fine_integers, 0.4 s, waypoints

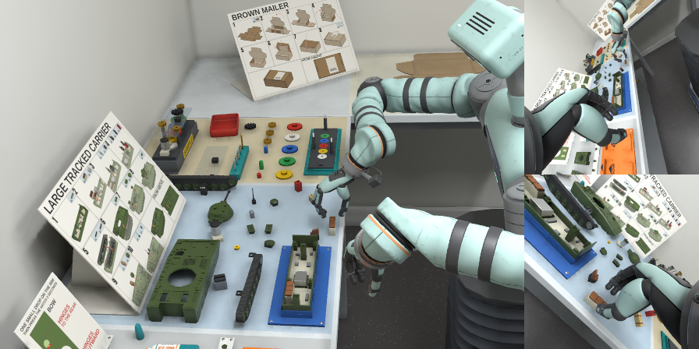R 474 -68 54, 0 0 -100, 100 2 0, 27, tips 12 20 104, 18 59 106, 3 59 105. L 394 349 204, 0 0 -100, -53 85 0, 26, tips 13 -20 104, 18 -59 105, 4 -58 105. Base. Camera 381 1170 919, 17 -84 -52, -99 -14 -9
47353,-6776,5411,-22007,-22413,52,2683,1231,1960,10434,1764,5923,10556,329,5882,10535,39365,34929,20374,-8603,30206,-38,2601,1290,-1998,10412,1764,-5878,10538,351,-5841,10540,0,0,0

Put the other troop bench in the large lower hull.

47381,-6819,4433,-22005,-22413,52,2720,1224,1972,10444,1761,5884,10580,333,5869,10566,39412,34948,20347,-8630,30167,-17,2627,1270,-1998,10458,1775,-5920,10557,354,-5861,10547,-52,-14,0
